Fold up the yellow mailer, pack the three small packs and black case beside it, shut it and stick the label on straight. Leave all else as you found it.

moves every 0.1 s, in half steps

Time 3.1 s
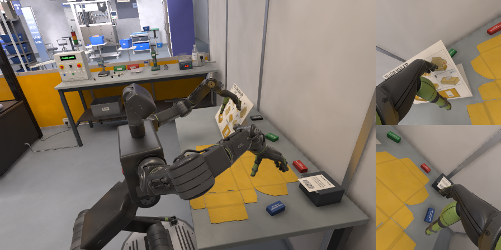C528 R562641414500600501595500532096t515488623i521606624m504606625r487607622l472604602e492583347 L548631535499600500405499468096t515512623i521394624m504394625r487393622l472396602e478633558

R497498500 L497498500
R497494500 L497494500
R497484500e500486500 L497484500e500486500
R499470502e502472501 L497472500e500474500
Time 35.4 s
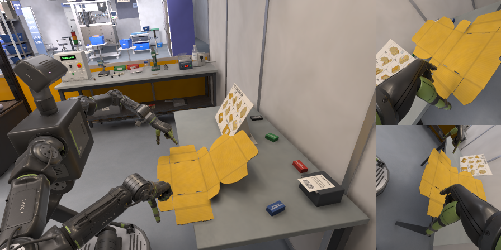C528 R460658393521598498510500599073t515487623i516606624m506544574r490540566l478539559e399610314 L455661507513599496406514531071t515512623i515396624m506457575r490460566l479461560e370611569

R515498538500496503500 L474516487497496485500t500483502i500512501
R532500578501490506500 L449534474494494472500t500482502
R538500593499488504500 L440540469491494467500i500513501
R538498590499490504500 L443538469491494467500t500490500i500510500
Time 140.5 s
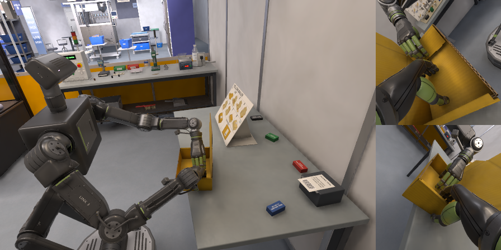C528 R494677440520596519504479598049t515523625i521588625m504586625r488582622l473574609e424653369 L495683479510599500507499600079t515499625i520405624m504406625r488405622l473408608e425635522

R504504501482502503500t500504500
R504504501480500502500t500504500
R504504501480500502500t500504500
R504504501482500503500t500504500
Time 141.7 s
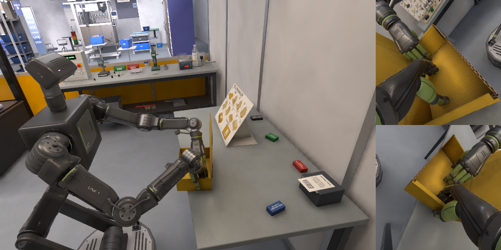C528 R495679439516597482505517598038t515534625i522588625m504586625r488582622l473574609e434644376 L495683479510599500507499600079t515499625i520405624m504406625r488405622l473408608e425635522

Rt503522490i499485499m501492499r500496499
Rt504533482i499478498m501489498r500494499
R502500501506500499500t504532483r500497500
R500498503511500499500t503531484i500482498m500492499r500497500l500497500
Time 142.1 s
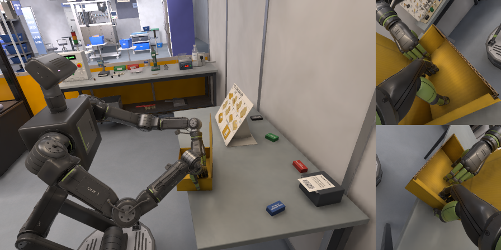C528 R495679438517597484505516599024t516540622i521580625m504580624r488578621l473583609e434645376 L495683479510600500507499600079t515499625i520405625m504406625r488405622l473408608e425635522

R500496503514498499500
R499494504514498499500t503529485
R501492506516500500500t503528486i499484497m500493499r500495499l500497500
R501490508516500500500t503527486i499484497m500493499
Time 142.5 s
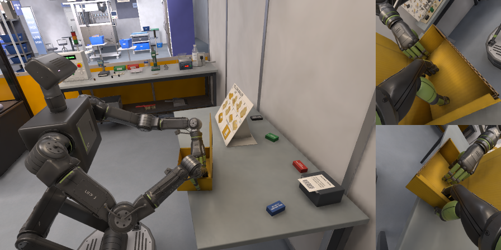C528 R495679436517598493505506600015t516545621i521575625m504576624r488575621l473579609e431647373 L495683479510600500507499600079t516500624i520405625m504406625r488405622l473408608e425635522

R501490508517500498500t503527486r500496500l500497500
R501488508517500498500t503528486i500486497m500494499r500497500l500497500
R500488510517500498500i500487497m500494499r500497500
R500488510517498498500t503528485i500487496m500494498r500496499l500497500
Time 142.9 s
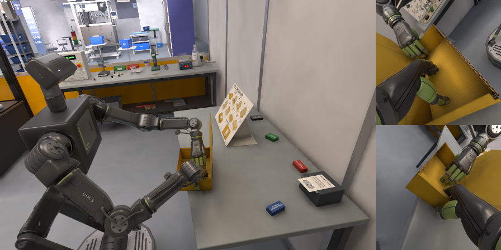C528 R495679436517598503505496600009t515547622i521570625m504571624r488572621l473575609e429648370 L495683479510600500507499600079t516500624i520405625m504406625r488405622l473408608e425635522

R500486510517498498500t503528485i500487497r500496499
R500486510517500498500t503529485m500495499l500498500
R501486511517500498500i500489497m500495499r500497500l500498500
R501484508518498497500t504529484i499489497m500495499l500498500
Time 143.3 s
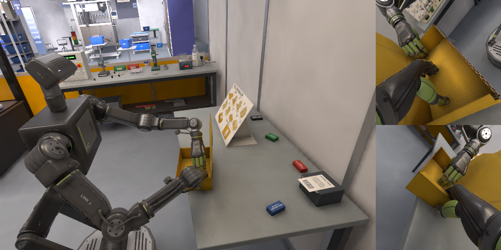C528 R495679436518598513505486599004t515549622i521567624m504569624r488570621l473573609e426650369 L495683479510600500507499600079t515500624i520406625m504406625r488405622l473408608e425635522

R501484508520498498500t504530484r500497500l500498500
R501484508518500500500r500496499
R501482508517500498500
R499482507518500497500r500495499
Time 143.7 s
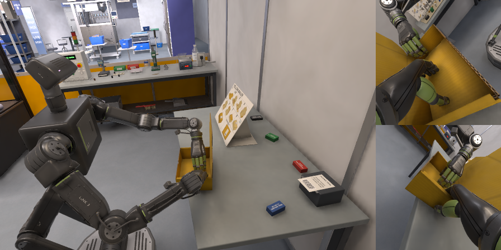C528 R495679435517596523504476597005t515549623i521567624m504569624r487570621l473573609e424652368 L495683479510600500507499600079t515500624i521406625m504406625r488405622l473408608e425635522

R501480506518500497500
R501480506520502498500t504531482
R502480504521502496500i500490497
R502480501522502495500t505533481m500497499
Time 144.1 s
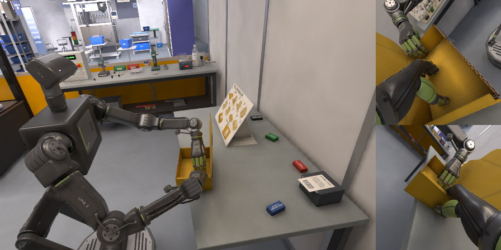C528 R495678436518593531504468595006t514546624i521566624m504567623r487569621l473575609e422653368 L495683479510600500507499600079t515500624i521405625m504406625r488405622l473408608e425635522

R502480501522502495500i500492498l499497500
R501482498523502498500t505535480
R498488499521502499500i500493498m500498499
R498490499520502498500
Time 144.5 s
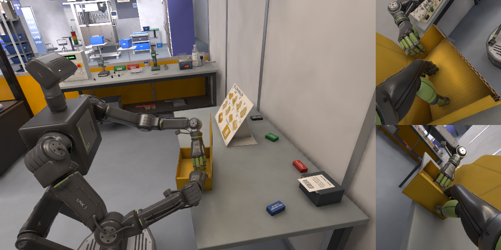C528 R495676436519589541503458591006t514546624i521566624m504568624r487569622l472577609e420655368 L495683479510599500507499600081t515501624i520403624m504406625r488405622l473408608e425635522

R501492498514502499500
hold
hold
R499494502496506489500
